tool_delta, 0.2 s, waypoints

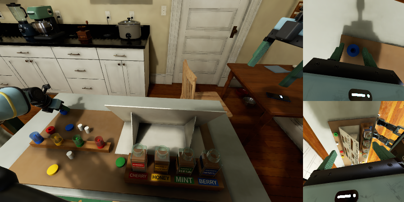R 328 167 331, -25 97 -3, 8 -1 -100, 110. L -533 529 555, 4 87 49, 100 0 -10, 56. Base. Head 15 40. Camera 581, 0 64 77, 100 0 0

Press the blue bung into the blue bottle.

R500500500 L497500503500500500467 B500500500 E499500
